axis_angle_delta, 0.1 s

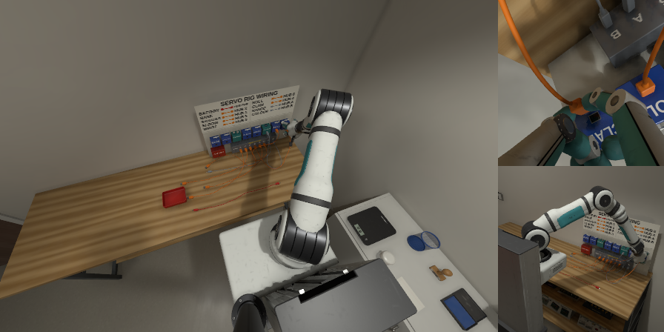R 705 -352 154, 66 -1 -75, 75 1 66, 38, tips 0 28 100, 13 -3 146, 16 22 108, -15 20 107, -13 -4 147. Camera 11 161 950, 53 -18 -83, -33 -95 0

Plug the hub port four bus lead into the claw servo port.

position: 0.1 0.0 0.5; rotation: -0.96 0.11 0.24 2.1; gripper: 3.8; thumb: 0.0 0.0 0.0; index: -1.0 0.0 -0.5; middle: 0.0 0.0 0.0; ring: 0.0 0.0 0.0; little: 1.0 0.1 -0.5
